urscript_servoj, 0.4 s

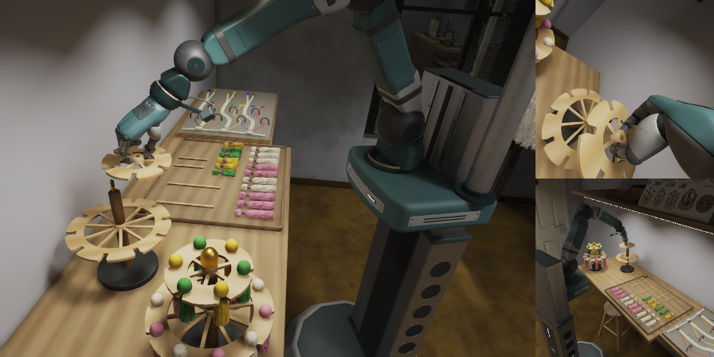R joints -4 24 96 19 -34, 684 33 294, 18 -32 -93, 87 50 -1, 11, tips 15 29 124, 15 64 125, 6 45 63. Torso joints 708. Base. Camera 568 741 658, -20 -83 -51, -98 20 6
servoj([-0.0619, 0.4124, 1.6773, 0.3259, -0.5892])
rq_move(226)
set_thumb([0.015, 0.029, 0.124])
set_index([0.015, 0.064, 0.125])
set_middle([0.006, 0.045, 0.063])
set_torso([0.708])
set_base([0.000, 0.000, 0.0000])

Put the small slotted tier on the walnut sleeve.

servoj([-0.1013, 0.5588, 1.4760, 0.3686, -0.5888])
rq_move(255)
set_thumb([0.016, 0.043, 0.120])
set_index([0.018, 0.050, 0.120])
set_base([0.000, 0.000, 0.0005])
